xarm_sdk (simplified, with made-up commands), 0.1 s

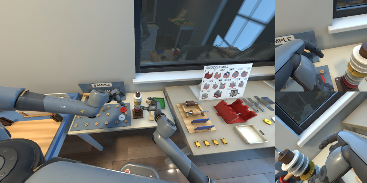R 504 9 196, 43 84 -34, 86 -50 -13, 50, tips 17 1 123, 28 91 125, 6 44 75, -13 40 66. L 502 172 208, 13 -48 -87, -93 -37 7, 49, tips 17 -1 123, 28 -91 125, 6 -44 75, -13 -40 67. Head 8 47. Camera 129 12 715, 67 10 -73, 15 -99 0
right.set_servo_cartesian([504.4, 8.7, 195.6, -158.5, -68.8, 39.7])
right.set_gripper_position(440)
right.move_thumb(16.7, 1.0, 123.3)
right.move_index(27.6, 90.7, 124.8)
right.move_middle(5.6, 43.8, 74.8)
right.move_ring(-13.1, 40.3, 66.4)
left.set_servo_cartesian([501.8, 171.8, 208.2, 175.7, -29.8, -66.1])
left.set_gripper_position(437)
left.move_thumb(16.6, -1.5, 123.4)
left.move_index(27.6, -90.8, 125.0)
left.move_middle(5.6, -43.9, 74.8)
left.move_ring(-13.1, -40.3, 66.5)
head.move(8.5, 47.1)

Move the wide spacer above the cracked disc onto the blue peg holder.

right.set_servo_cartesian([506.9, 16.7, 196.5, -158.8, -69.0, 40.0])
right.set_gripper_position(439)
right.move_thumb(16.7, 0.8, 123.4)
right.move_index(27.2, 91.2, 124.5)
right.move_middle(5.6, 43.8, 75.4)
right.move_ring(-13.3, 40.0, 66.1)
left.set_servo_cartesian([501.7, 171.8, 208.2, 175.7, -29.8, -66.1])
left.set_gripper_position(440)
left.move_thumb(16.7, -1.2, 123.4)
left.move_index(27.1, -91.1, 124.9)
left.move_middle(5.6, -43.9, 74.9)
left.move_ring(-13.1, -40.3, 66.6)
